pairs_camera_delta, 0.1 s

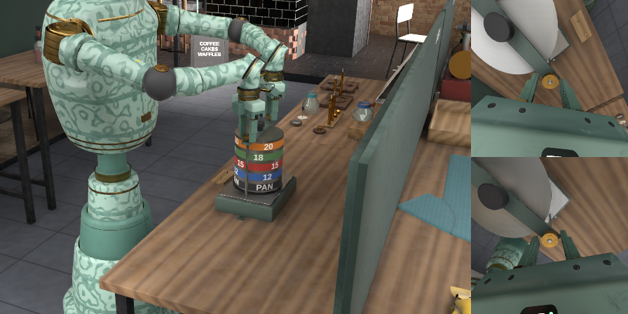R 37 -66 1720, -1 91 40, 54 35 -77, 42. L 121 -144 1896, -2 91 40, -26 -40 88, 42. Base. Camera 888, 2 -92 -39

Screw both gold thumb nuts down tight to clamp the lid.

R: position x=+1 y=+1 z=+0 grip=-40 | L: position x=+0 y=+1 z=+0 grip=-40 | base forward=+0 left=+0 turn_left=+0.0
